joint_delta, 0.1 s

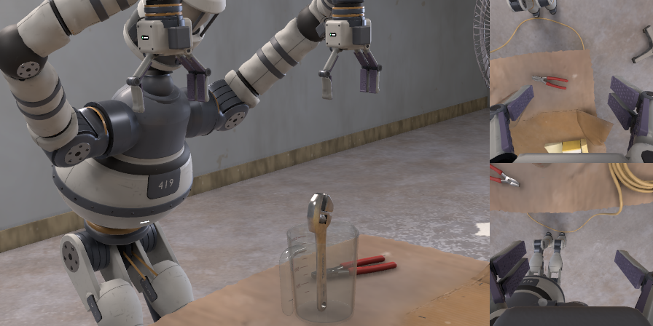R joints 169 40 80 89 -49 -113 54, 361 -202 353, 0 0 -100, 0 -100 0, 120. L joints 166 34 70 77 -53 -108 33, 429 213 327, 0 0 -100, 15 99 0, 107. Torso joints 346. Camera 1374 -1046 558, -69 69 -23, 72 70 -4

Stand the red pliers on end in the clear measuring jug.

R496563483544474503471500 L420495507515451571306467
